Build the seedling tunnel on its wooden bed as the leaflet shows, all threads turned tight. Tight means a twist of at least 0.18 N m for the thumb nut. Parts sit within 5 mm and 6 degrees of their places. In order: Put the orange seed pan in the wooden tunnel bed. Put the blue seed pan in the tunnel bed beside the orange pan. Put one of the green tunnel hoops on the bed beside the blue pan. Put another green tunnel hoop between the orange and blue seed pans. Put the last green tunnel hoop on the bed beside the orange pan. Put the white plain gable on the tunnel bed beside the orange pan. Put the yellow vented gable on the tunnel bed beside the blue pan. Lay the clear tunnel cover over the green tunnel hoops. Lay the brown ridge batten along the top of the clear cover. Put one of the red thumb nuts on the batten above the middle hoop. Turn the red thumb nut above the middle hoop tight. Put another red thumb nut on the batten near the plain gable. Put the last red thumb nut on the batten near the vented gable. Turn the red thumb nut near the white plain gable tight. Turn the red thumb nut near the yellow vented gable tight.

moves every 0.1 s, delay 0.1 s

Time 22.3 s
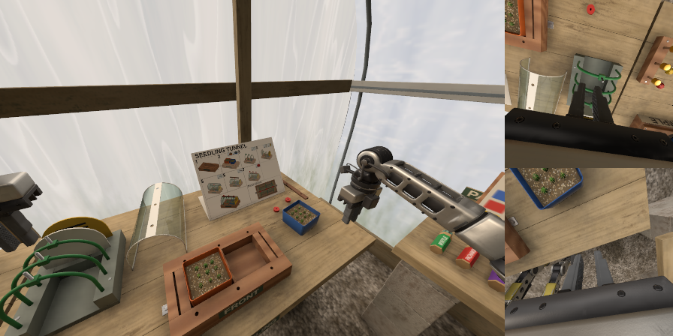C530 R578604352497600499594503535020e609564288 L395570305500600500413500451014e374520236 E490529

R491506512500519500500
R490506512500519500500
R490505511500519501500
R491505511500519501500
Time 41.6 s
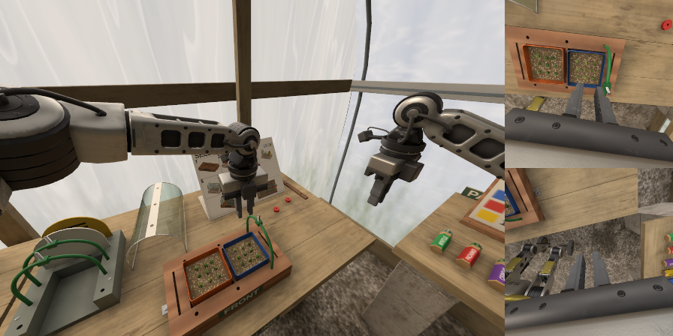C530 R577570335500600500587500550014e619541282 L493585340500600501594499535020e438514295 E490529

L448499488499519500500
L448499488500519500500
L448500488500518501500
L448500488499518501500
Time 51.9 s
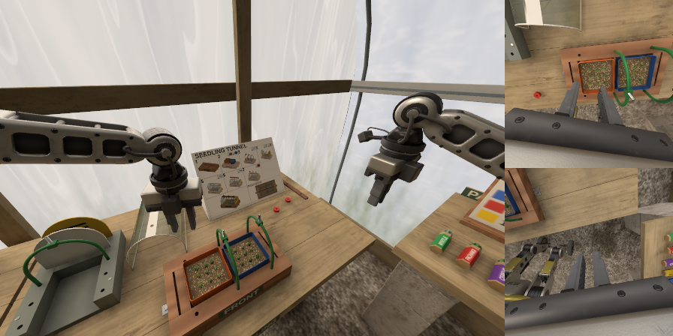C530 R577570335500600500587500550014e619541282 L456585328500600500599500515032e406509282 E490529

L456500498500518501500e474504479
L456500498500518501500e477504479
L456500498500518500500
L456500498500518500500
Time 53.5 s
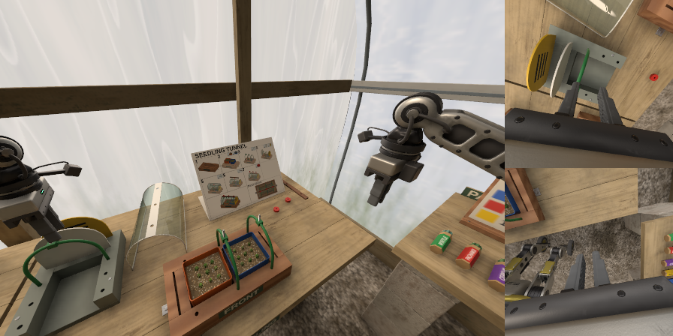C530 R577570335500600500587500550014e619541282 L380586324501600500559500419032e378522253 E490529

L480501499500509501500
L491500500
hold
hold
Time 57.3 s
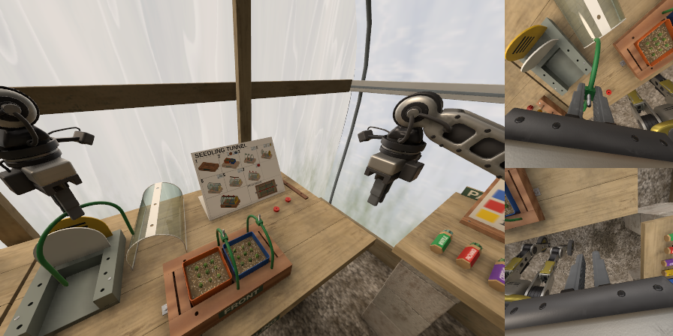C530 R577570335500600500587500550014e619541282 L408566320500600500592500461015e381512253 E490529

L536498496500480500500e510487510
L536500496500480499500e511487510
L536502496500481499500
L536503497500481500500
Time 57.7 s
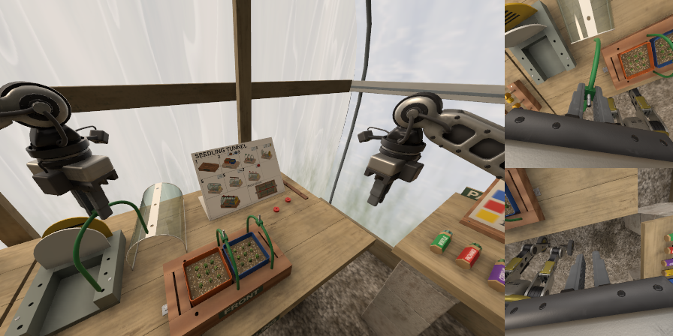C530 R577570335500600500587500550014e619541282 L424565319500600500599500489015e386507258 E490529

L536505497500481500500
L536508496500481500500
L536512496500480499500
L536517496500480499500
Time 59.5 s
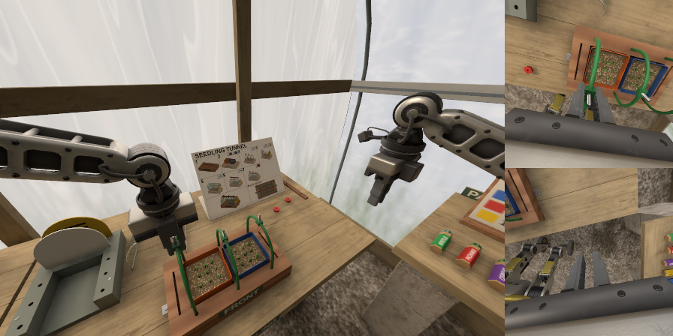C530 R577570335500600500587500550014e619541282 L458589315500600500587500549015e403506278 E490529

L500515500
L500519500
L500519500
L500515500
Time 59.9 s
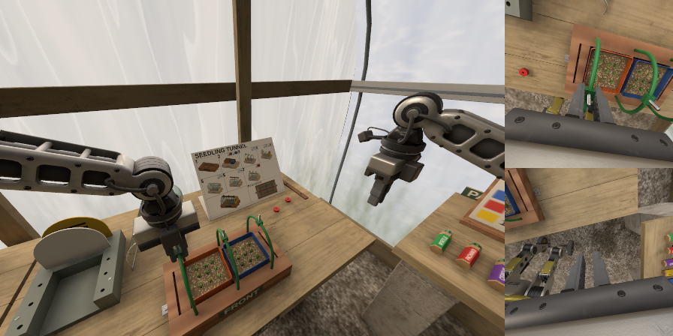C530 R577570335500600500587500550014e619541282 L458595315500600501587499549015e404508280 E490529

L500508500
hold
hold
L500501500500500500510
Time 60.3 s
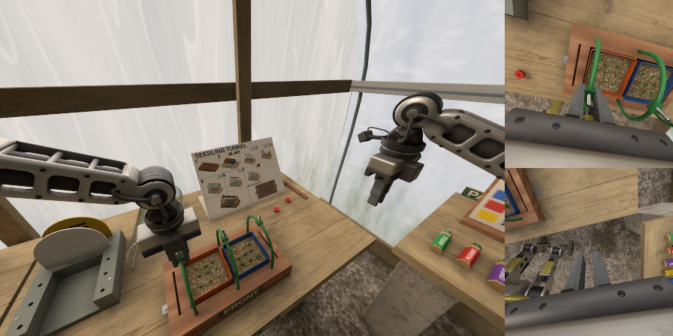C530 R577570335500600500587500550014e619541282 L458599315500600501587499549015e404510281 E490529

L500501500500500500505
hold
hold
L500496500
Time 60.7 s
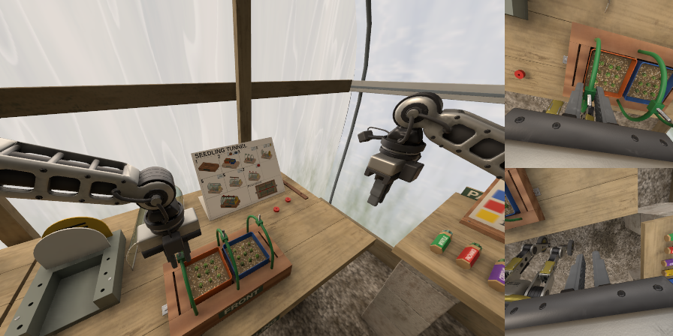C530 R577570335500600500587500550014e619541282 L458599315500600500587500549020e404510281 E490529

L500488500
L500479500e500487493
L500473500
L497475500500502501500
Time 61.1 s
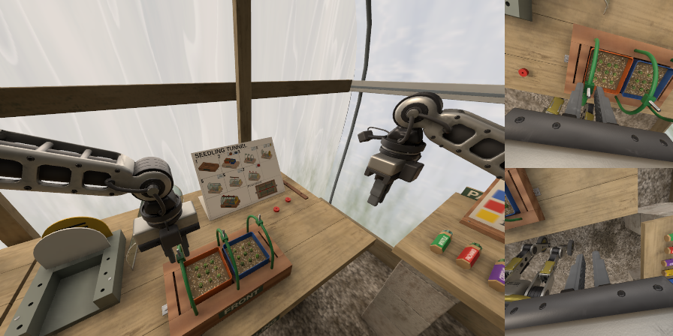C530 R577570335500600500587500550014e619541282 L458593315500600501587499549020e404507279 E490529

L491482502500504500500
L481490504500509500500
L470495507500514500500
L463497508500518500500
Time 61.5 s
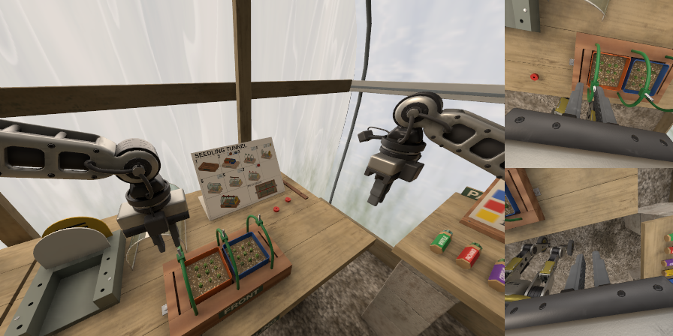C530 R577570335500600500587500550014e619541282 L452586317500600501592500540020e400505275 E490529

L461499508499519500500
L460501508500519501500
L460502508500520501500
L461501508500520501500
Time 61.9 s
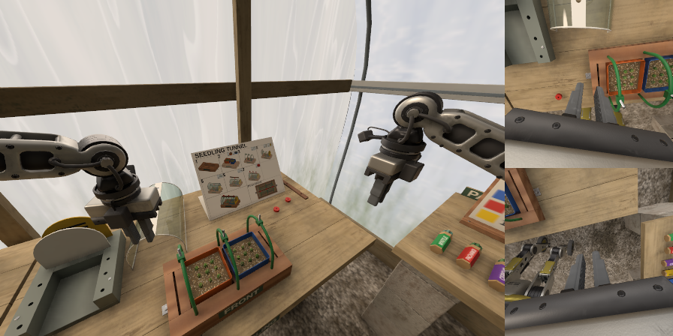C530 R577570335500600500587500550014e619541282 L435586320500600501599500513020e391510268 E490529

L461501509500520500500e488508488
L461502509500519500500e490506489
L460502508500519501500
L460502508500520501500
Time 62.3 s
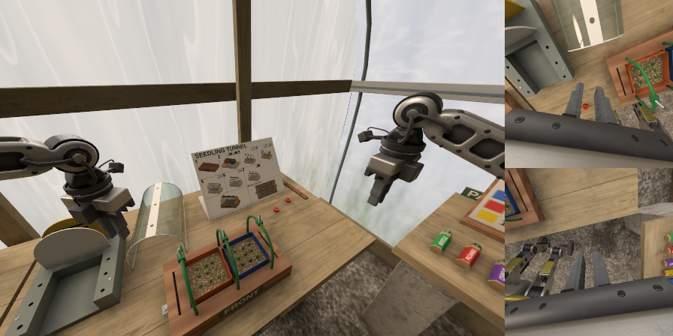C530 R577570335500600500587500550014e619541282 L418586324500600500599500484020e386514262 E490529

L461502509500520500500
L461502509500520500500
L461503508501519501500
L461503508501519501500
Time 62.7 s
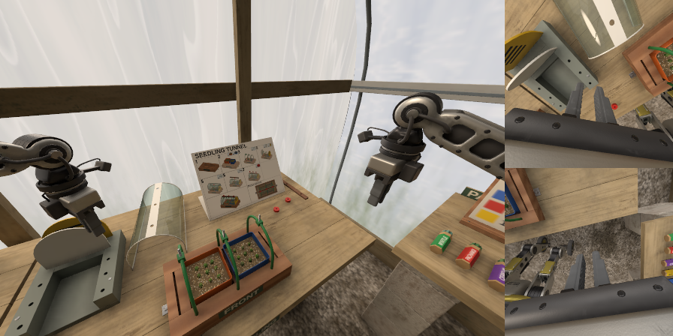C530 R577570335500600500587500550014e619541282 L401587328500600500590500456020e382518259 E490529

L461503508500520501500
L461503509500520500500
L461503509500520500500
L461503508500520501500
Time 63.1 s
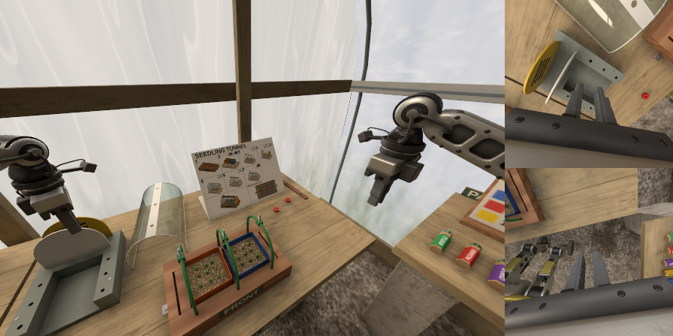C530 R577570335500600500587500550014e619541282 L384589331500600500573500432020e381522260 E490529

L462503508500519501500
L467503507500516501500
L476502506500512501500
L486501503501508500500
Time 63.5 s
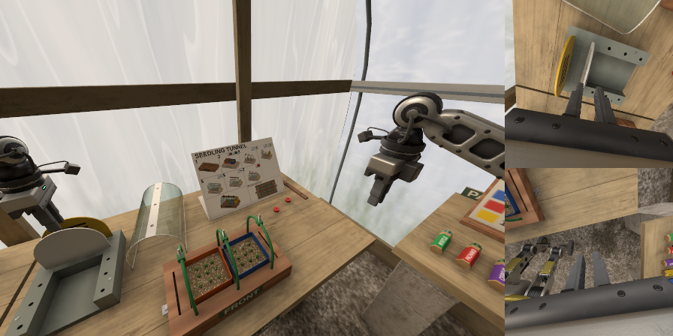C530 R577570335500600500587500550014e619541282 L369590334500600500554500416020e383525264 E490529

hold
L499500500
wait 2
L500500500
L500501500
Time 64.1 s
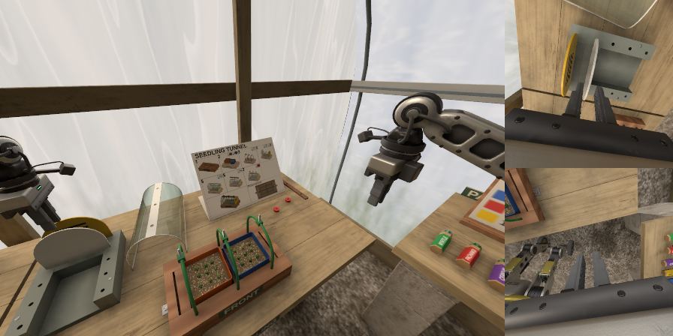C530 R577570335500600500587500550014e619541282 L366590335500600501549501413020e384526265 E490529

L500508500
L501515500e501502503
L501519500499500501500
L501519501500500501500
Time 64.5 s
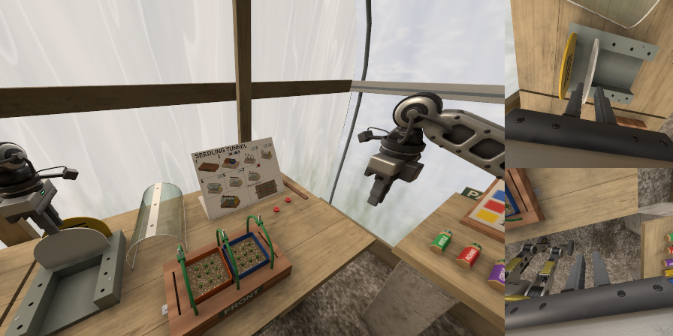C530 R577570335500600500587500550014e619541282 L366595335500600500549500413020e384527265 E490529

L501518500
L500515499
L500509500
hold
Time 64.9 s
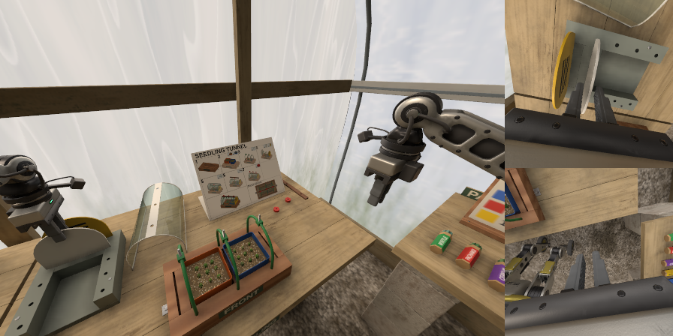C530 R577570335500600500587500550014e619541282 L367602335499600500550501413020e384530267 E490529

hold
L500499500500500500480
hold
hold
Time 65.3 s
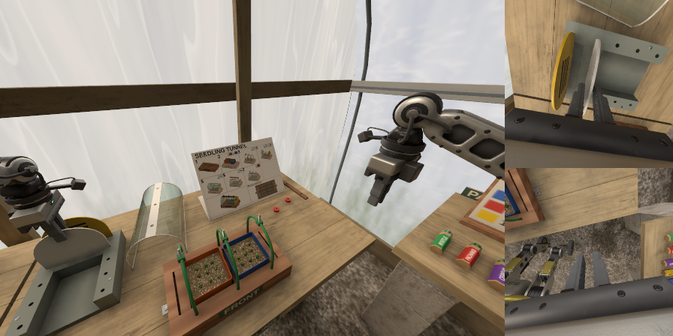C530 R577570335500600500587500550014e619541282 L367602335499600500550501413003e384530267 E490529

hold
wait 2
L500492500
L500484500
L500476500
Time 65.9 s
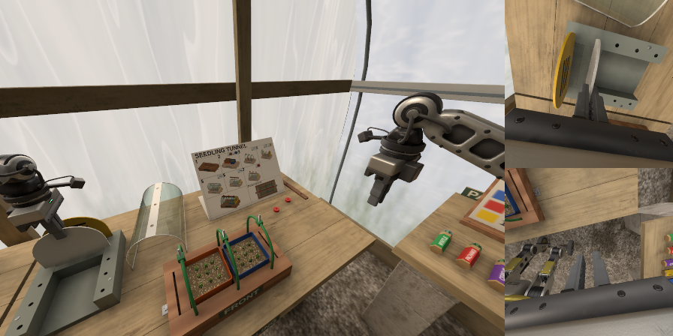C530 R577570335500600500587500550014e619541282 L367600335499600500549501413003e384530266 E490529

L501471500
L504468499500498500500
L510469497500494500500
L521471494500489500500
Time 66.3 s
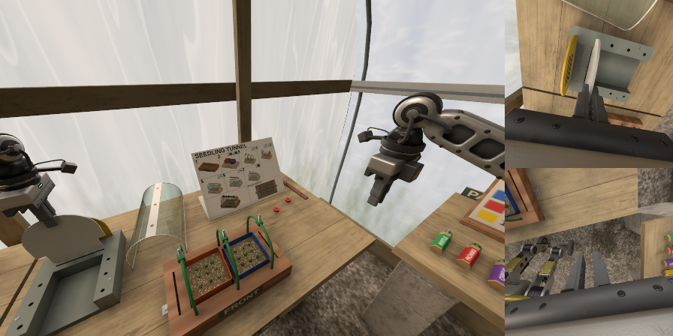C530 R577570335500600500587500550014e619541282 L368587335499600501552501414003e384525265 E490529

L531473492499484500500
L535477491499482499500
L536482490500481499500e499485490
L536485490500480500500
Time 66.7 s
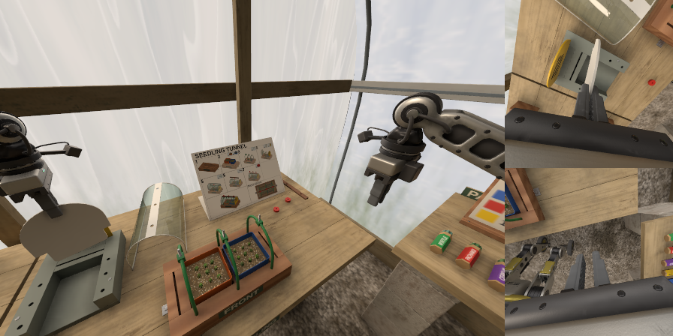C530 R577570335500600500587500550014e619541282 L381576331499600500570501429003e382518260 E490529

L537486490500480500500
L537488491500481499500
L536490491500481499500
L536491491500481499500
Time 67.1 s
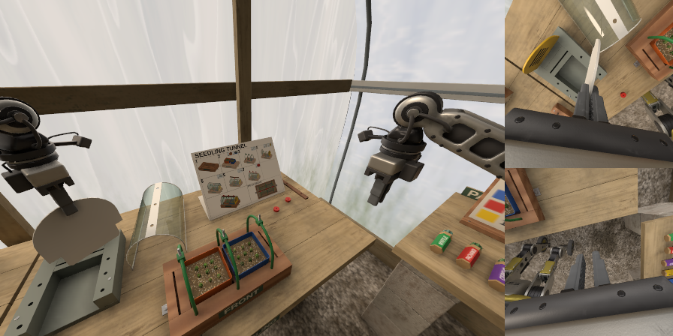C530 R577570335500600500587500550014e619541282 L397570327499600500588501452003e382513257 E490529

L537492490500481500500
L537494490499480500500
L536496491499480499500
L536498491500481499500e508488504
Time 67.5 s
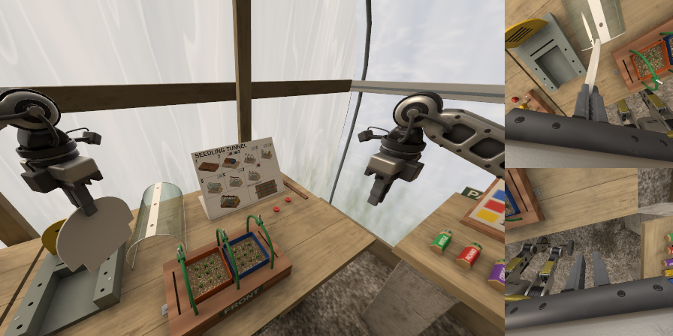C530 R577570335500600500587500550014e618541283 L413567323499600499598501479003e384509257 E490529

L536499490500481500500
L536500490500480500500
L537503491500480499500
L536506491500481499500
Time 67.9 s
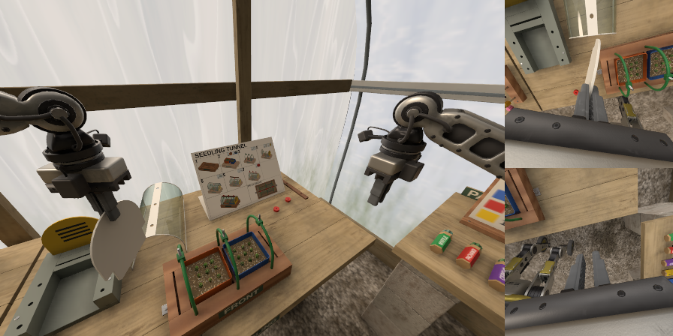C530 R577570335500600500587500550014e618541283 L429567319499600500600501509003e388504259 E490529

L536510491500481500500
L536517491500481500500
L535524491500481500500e517494517
L528532492500485499500e515498517
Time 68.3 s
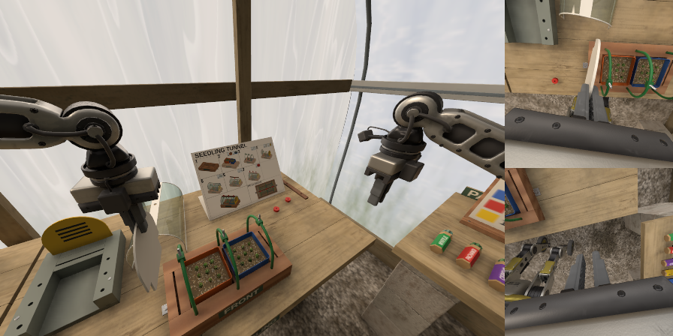C530 R577570335500600500587500550014e619541282 L446575314499600500592501539003e396501267 E490529

L520536494500489499500
L511531497500493500500
L505521499500497500500
L502510499
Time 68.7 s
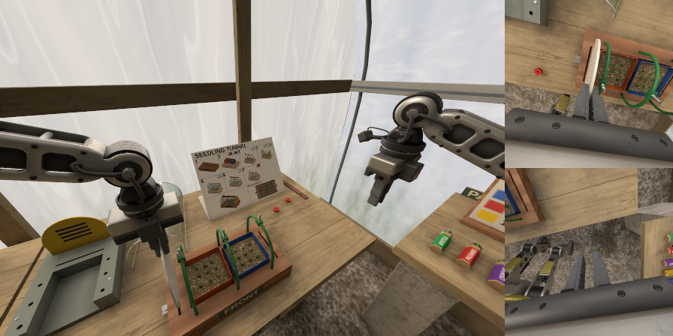C530 R577570335500600500587500550014e619541282 L452588312500600499587501550003e400503273 E490529

hold
hold
hold
L497503499
L494506497e492508498
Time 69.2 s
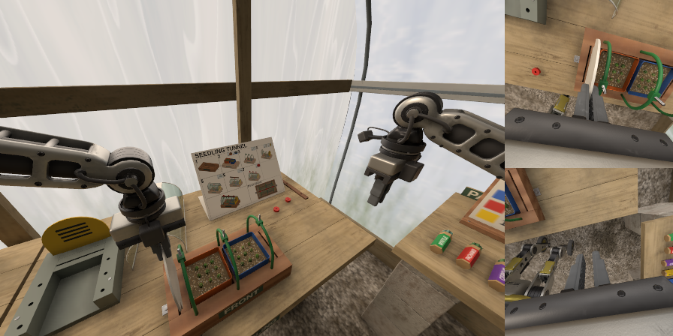C530 R577570335500600500587500550014e619541282 L452589312500600499587500549003e400504273 E490529

L495508497e491511499
L497508499e494511501
L499510500
L500512500
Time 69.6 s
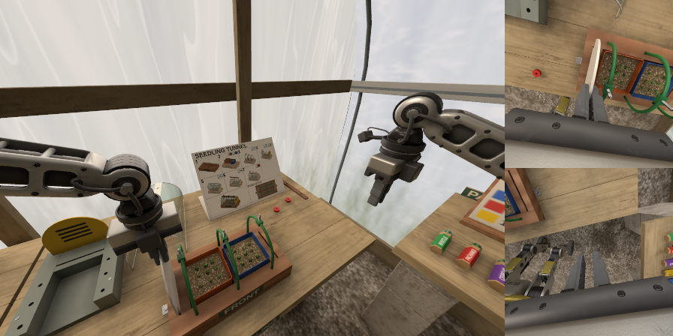C530 R577570335500600500587500550014e619541282 L451592311500600500587500549003e397507273 E490529

L500515500
L500518500e499513506
L500517500e497515505
L500513500501500500500e497513503
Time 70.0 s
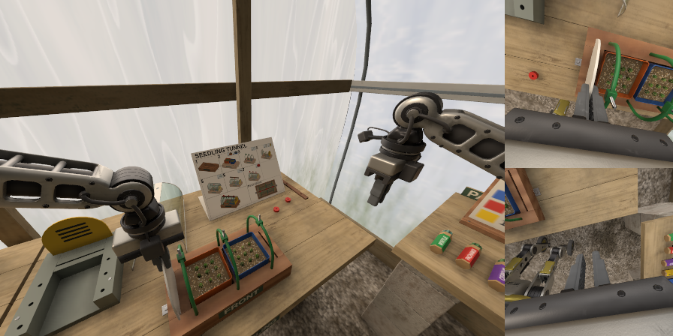C530 R577570335500600500587500550014e619541282 L450598311500600499587501549003e397512275 E490529

L500507500
hold
hold
L500501500500500500511
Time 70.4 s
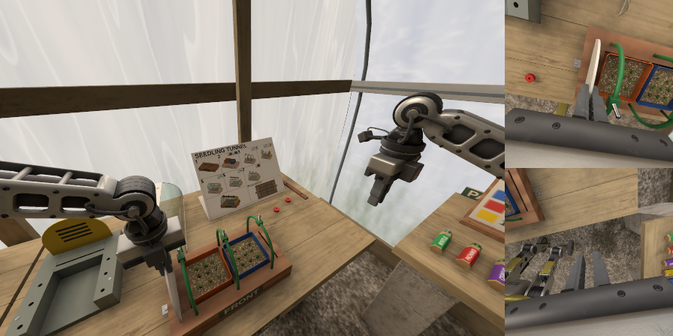C530 R577570335500600500587500550014e619541282 L450602311500600500587500549003e396515276 E490529

hold
hold
hold
R501500501 L500499500
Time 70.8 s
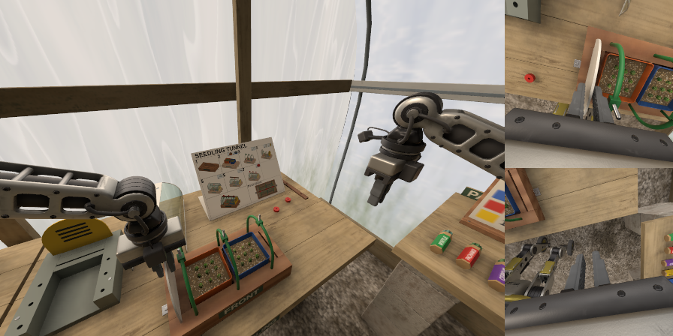C530 R577570335500600500587500550014e619541282 L451602311500600500587500549014e396515276 E490529

R506502503 L500492500
R513506507500500500506 L500485500
R525511512 L499480500
R534515518 L495478499
